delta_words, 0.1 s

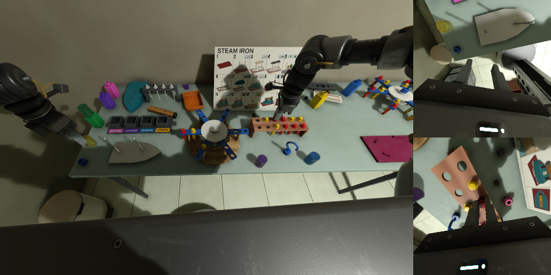R 321 529 455, 0 100 0, 24 0 97, 14. L -423 414 261, 0 100 0, 91 0 -42, 44. Base. Camera 1447, 0 84 54, 100 0 0

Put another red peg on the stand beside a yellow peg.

R left 1 up 44 near 2 tipaway 0 close 6 L near 1 B500500500
